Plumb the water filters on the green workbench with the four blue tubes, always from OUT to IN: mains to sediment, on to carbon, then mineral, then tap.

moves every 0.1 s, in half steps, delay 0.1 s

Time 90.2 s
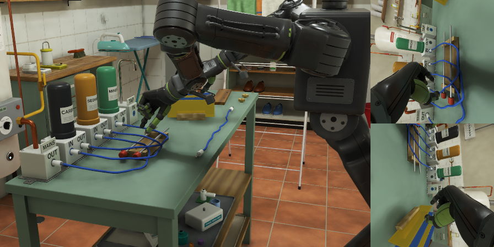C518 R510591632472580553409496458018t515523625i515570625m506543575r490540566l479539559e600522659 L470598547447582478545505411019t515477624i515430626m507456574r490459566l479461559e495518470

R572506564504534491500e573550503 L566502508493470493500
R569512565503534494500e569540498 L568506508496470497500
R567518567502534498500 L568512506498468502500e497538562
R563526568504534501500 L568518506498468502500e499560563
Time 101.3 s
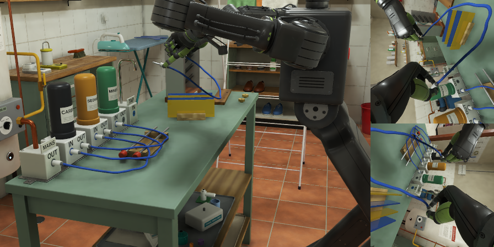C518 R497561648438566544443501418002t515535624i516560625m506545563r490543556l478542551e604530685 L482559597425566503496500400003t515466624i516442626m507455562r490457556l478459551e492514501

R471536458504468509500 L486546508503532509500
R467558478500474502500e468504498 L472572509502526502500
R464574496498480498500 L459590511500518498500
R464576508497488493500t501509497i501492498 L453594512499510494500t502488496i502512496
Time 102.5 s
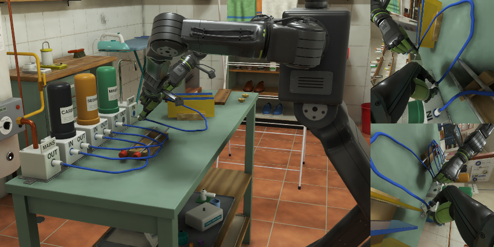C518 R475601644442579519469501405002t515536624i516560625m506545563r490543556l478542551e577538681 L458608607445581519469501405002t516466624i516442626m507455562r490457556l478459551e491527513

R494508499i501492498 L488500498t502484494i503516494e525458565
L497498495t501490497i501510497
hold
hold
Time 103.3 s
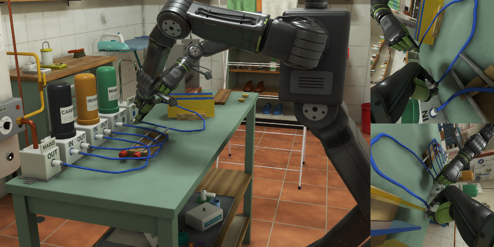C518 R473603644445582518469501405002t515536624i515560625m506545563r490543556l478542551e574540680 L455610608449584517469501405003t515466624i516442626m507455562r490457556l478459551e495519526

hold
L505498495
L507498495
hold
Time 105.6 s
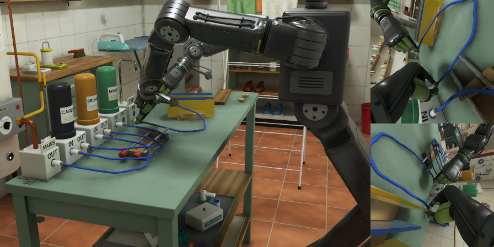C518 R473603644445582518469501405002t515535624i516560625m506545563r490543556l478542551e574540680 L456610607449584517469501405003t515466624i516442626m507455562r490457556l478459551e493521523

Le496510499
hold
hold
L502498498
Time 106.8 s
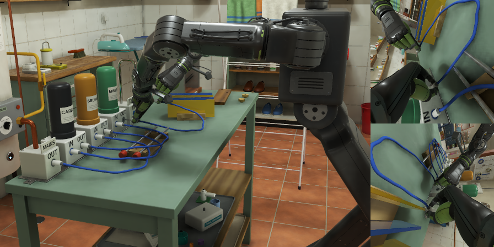C518 R473603644445582518469501405002t515535624i516560625m506545563r490543556l478542551e574540680 L453610609452586517468501405003t515466624i516442626m507455562r490457556l478459551e491531518

L493496503t501489497
Li502510497
hold
hold
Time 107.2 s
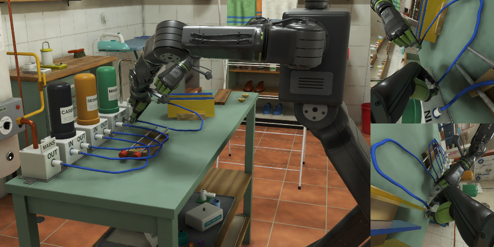C518 R473603644445582518469501405002t515535624i516560625m506545563r490543556l478542551e574540680 L451610610452586517468501405003t515467624i516442626m507455562r490457556l478459551e491533518

Rt502509497
hold
L502496498
hold
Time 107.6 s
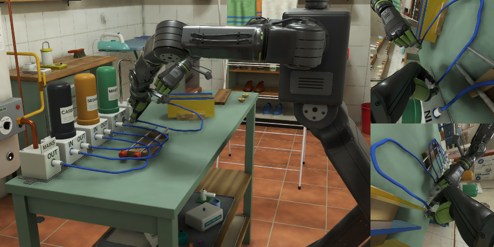C518 R473603644445582518469501405002t515535624i516560625m506545563r490543556l478542551e574540680 L451610610452586517468501405003t516466624i516442626m507455562r490457556l478459551e491533518

hold
L502496498
Lt500488496i501512496m500500501
L500496498t501482494i502518493
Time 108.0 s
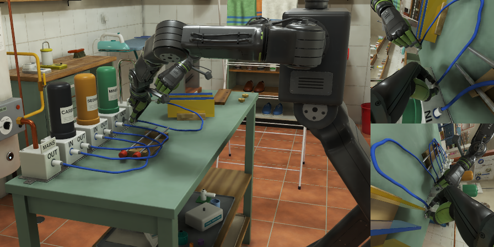C518 R473603644445582518469501405002t515535624i516560625m506545563r490543556l478542551e574540680 L451610610452586517468501405003t516466624i516442626m507455562r490457556l478459551e491533518

L496496497t501480493i503520492
L492498499
L490498500
L490498500
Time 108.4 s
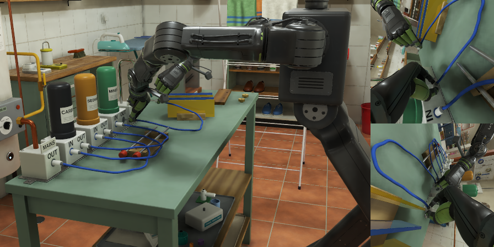C518 R473603644445582518469501405002t515535624i516560625m506545563r490543556l478542551e574540680 L449610610452586517468501405002t516465624i516442626m507455563r490457556l478459551e491534518

L488496500t501477491i504524490
L488496500t501473488i505528487
Lt502469486i506531485
Lt502466483i505534481
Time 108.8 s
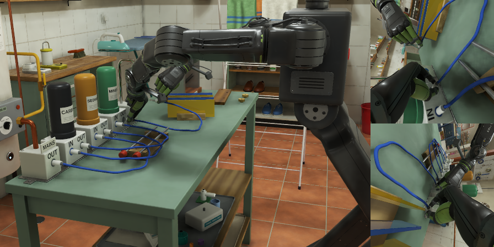C518 R473603644445582518469501405002t515535624i516560625m506545563r490543556l478542551e574540680 L448610611452586517468501405002t517465624i518443626m507455563r490457556l478459551e491537519

L498498498t503463480i507537478
Lt503468485i507532483
Lt501487496i502513496
L501498496t500501500i500499500
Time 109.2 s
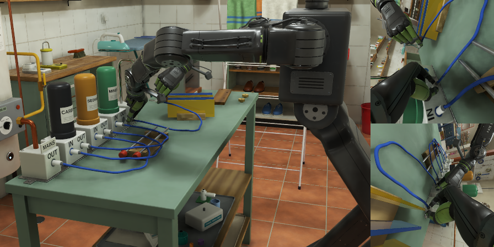C518 R473603644445582518469501405002t515535624i516560625m506545563r490543556l478542551e574540680 L448610611452586517467501405001t516465624i516443626m507455563r490457556l478459551e491537519

Lt500503500i500497500
Lt500505500i500496500
L509496496t499506500i499493499m500500503r500500503l500501501
R503496496 L522498492502498502500t499504500i499495499m500502507r500502506l501502505
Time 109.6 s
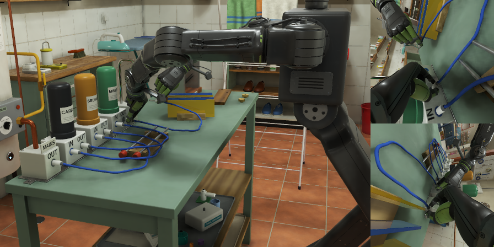C518 R473603644445582518469501405002t515535624i516560625m506545563r490543556l478542551e574540680 L447610611452586517468501405006t516469624i516439626m507455563r490457556l478459551e491537519

L528498491t499500500i499498499m500501504r500501504l500501504
L526498490500498502500m499501506r500502505l500501503
L518498493i500501500m499500505l500500502
Lm500500505r500502503
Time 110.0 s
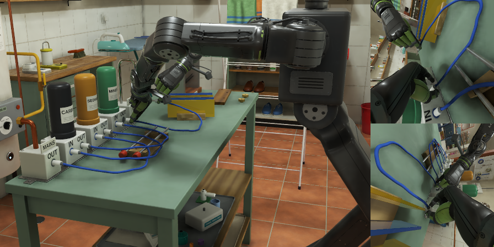C518 R473603644445582518469501405002t515535624i516560625m506545563r490543556l478542551e574540680 L452610609451585517469501405010t515471624i515435625m507456569r490458561l478460555e491530519

Lr500500502l501500502
Lr500500502
Ll501500502
hold
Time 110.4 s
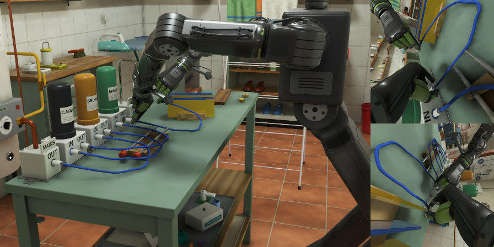C518 R473603644445582518469501405002t515535624i516560625m506545563r490543556l478542551e574540680 L453610609451585517469500405010t515471624i515436625m507456574r490460566l479461558e491529519

hold
L503498494t500495500i501504500l500500501
L501500494
Lt500495500i500505500
Lt500495500i500504500
L503496496t500496500i500505500
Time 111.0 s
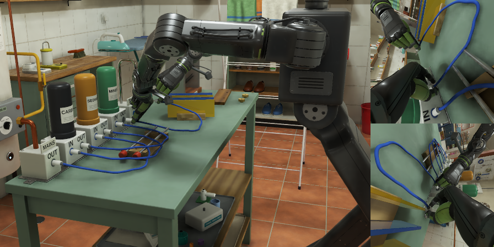C518 R473603644445582518469501405002t515535624i516560625m506545563r490543556l478542551e574540680 L452610609451585516469500405003t515466624i516440625m507456574r490460566l478461559e491529519

L501496496t500495500i501505500
L494496501t500495500i501505500
L485496503t500494500i500500499
L477496504t500491497i501509497
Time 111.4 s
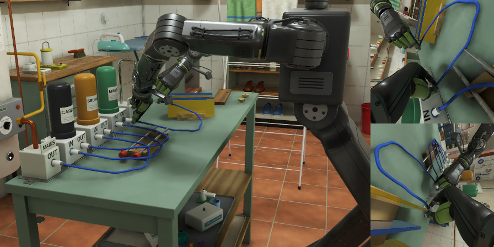C518 R473603644445582518469501405002t515535624i516560625m506545563r490543556l478542551e574540680 L452610609451586516469500405000t516462625i516444626m507456574r490460566l478461559e491530519

L475498504t500488496i502512497m500500498r500500499l500500499
L475498504t498490496i501511497r500500498l501500498
L469498503m500500498
L463500501r500500498
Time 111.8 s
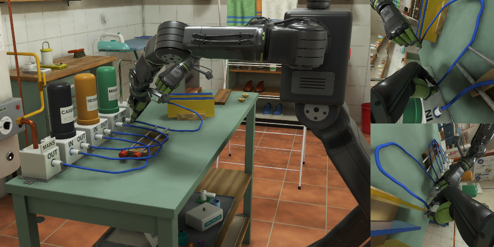C518 R474603644445582519469501405002t515535624i516560625m506545563r490543556l478542551e574540680 L450610610452586516468500405000t519463626i517446626m507456573r490460565l479461558e491534519

L459498501m500500499
Rt503509498i500492498 L460498499501496504500
Li501507498
hold
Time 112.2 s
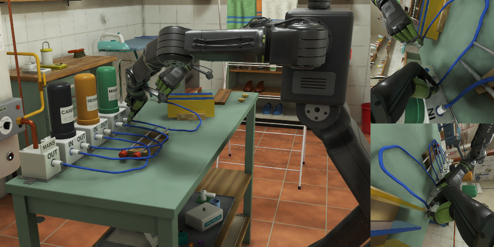C518 R474603644445582518469501405002t516535624i516560625m506545563r490543556l478542551e574540680 L448609611452586516468500405000t518463625i517447625m507456571r490460563l479461557e492537520

hold
hold
Rt500508497 L489504494
L500504490l500500499
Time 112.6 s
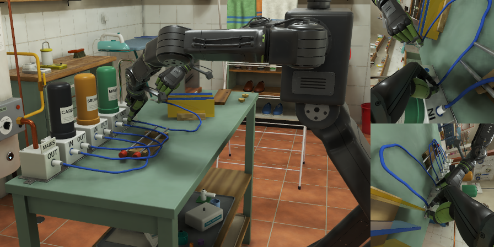C518 R474603644445582518469501405002t517536625i515560626m506545562r490543556l478542551e574540680 L448609611452586516469500405000t518463625i517447625m507456571r490460563l479461557e491537520

L506504489m500500499r500499499
L508502489
L508502489
L508504491m500500499r500500499
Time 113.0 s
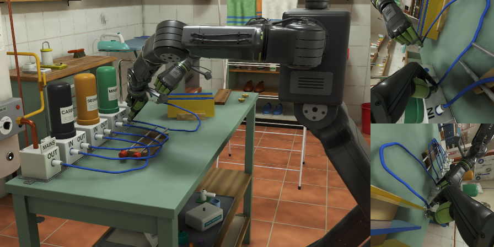C518 R473604644446582518469501405002t516535624i515560626m506545562r490543556l478542551e574540680 L448609610451585516470501405000t516459624i516445626m507456570r490459563l479461556e491533519

hold
Ll500500499
hold
L503504494t501502500i501503498m500500501r500500501l500500501
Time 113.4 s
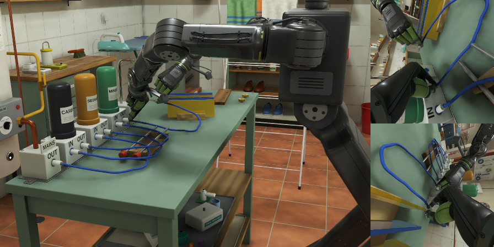C518 R473603644445582518469501405002t516535624i515560626m506545562r490543556l478542551e574540680 L449609609450585516470501405000t514456623i516445626m507456570r490459562l479461556e491532518

Lt501513501i500493499m500500503r500500502
L503504496t501520501i499486499m500500504r500500504l501501503
Rt499508498i501491497 Lt500518501i499485500r500500502
L504496499r500500502l500500502
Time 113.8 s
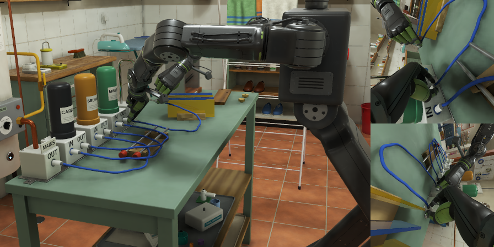C518 R473603644445582518469501405002t516535624i515560626m506545562r490543556l478542551e574540680 L448610609451586516470500405009t515470624i516435625m507456573r490460565l479461558e491533518

L505488497i500497500
R499498494 L506470491
R494498487e483494493 L508450479
R484496467 L511438453e498444453
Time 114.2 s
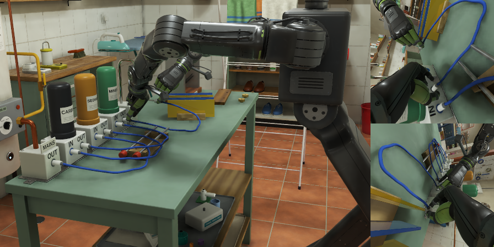C518 R473604644445582518469501405002t515535624i516560625m506545562r490543556l478542551e574540680 L449606608451586516469500405019t515477624i515429625m507456574r490460566l478461559e491530518

R473498448 L515438428e501440429
R465516435 L521460406e505450418
R461526432t502509497 L521474406e507464418
R474538451t502510497 L518492432
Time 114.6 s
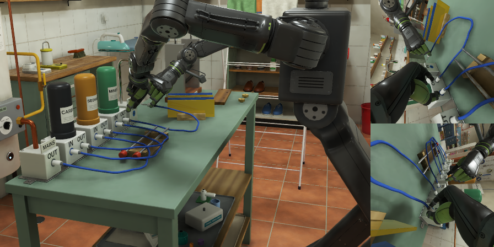C518 R466606633445582519469501405002t514535624i516559625m506545562r490543556l478542551e565539676 L452595592450585516470500405019t515477624i515429625m507456574r490459566l478461560e491516504

R487538473500498500500 L511496463
R497524491t502509497 L507500485
R502506498500500500500
hold
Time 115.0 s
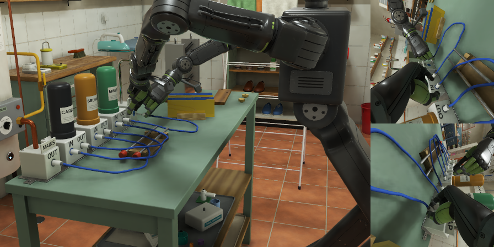C518 R463612628446582518470501405002t514535624i516560625m506545562r490543556l478542551e559542671 L454595585451585516469500405019t515477624i515429625m507456574r490459566l478461560e492513495

hold
hold
hold
hold
